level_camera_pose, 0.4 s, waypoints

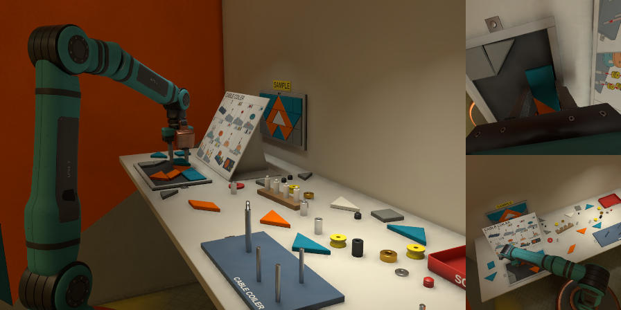R -211 355 1562, 0 100 0, 93 0 38, 46. Camera 389, -1 22 98, 100 3 0
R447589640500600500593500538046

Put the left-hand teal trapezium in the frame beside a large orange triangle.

R447591641500600500592500539042
